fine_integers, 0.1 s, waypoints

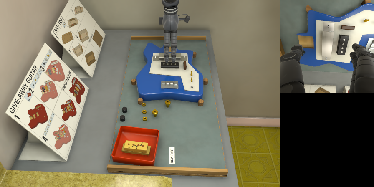R 816 -396 119, -1 1 -100, -29 96 1, 152, tips 0 -90 177, 15 88 179, -15 88 179. Base. Camera 490 762 911, 29 -68 -67, -93 -35 -5
81584,-39560,11914,4642,-30999,-104,15230,0,-9016,17745,1517,8783,17878,-1517,8812,17900,0,0,0

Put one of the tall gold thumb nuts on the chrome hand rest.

81566,-39394,11842,4520,-31027,-98,15230,0,-8778,17716,1517,8571,17833,-1517,8624,17852,3,71,-8
